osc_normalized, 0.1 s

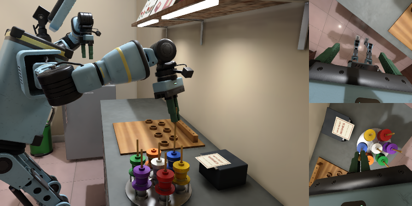R 331 -713 223, 10 -24 -97, -93 -37 0, 5. L 347 114 364, 0 0 -100, 0 -100 0, 110. Base. Camera -129 -1251 456, 56 79 -26, 82 -57 1

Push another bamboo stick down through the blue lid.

[0.002, 0.000, -0.017, 0.000, 0.000, 0.000, 1.00, 0.000, 0.000, 0.000, 0.000, 0.000, 0.000, -1.00, 0.000, 0.000, 0.000]
